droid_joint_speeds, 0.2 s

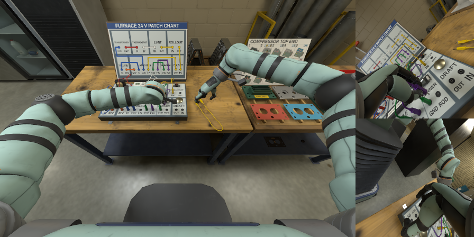R joints 83 52 -76 79 152 -84 -50, 502 -123 193, 0 1 -100, -34 94 0, 36, tips 13 6 94, 13 72 95, 5 36 62. L joints 73 41 -74 97 57 -86 106, 570 77 127, 14 0 -99, -99 0 -14, 3, tips 12 -30 103, 21 -46 105, 6 -46 105. Torso joints 286. Base. Head 0 49. Camera 114 1 586, 59 0 -80, 0 -100 0

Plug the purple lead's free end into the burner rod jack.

[0.00, -0.01, 0.00, 0.00, -0.01, 0.00, 0.00, 0.56, 0.000, 0.000, 0.000, 0.000, 0.000, 0.000, 0.000, 0.000, 0.000, -0.10, -0.04, -0.08, -0.07, -0.18, 0.12, 0.02, 1.00, 0.000, 0.000, 0.000, 0.000, 0.000, 0.000, 0.000, 0.000, 0.000, 0.001, 0.000, 0.000, 0.00, 0.00, 0.00]
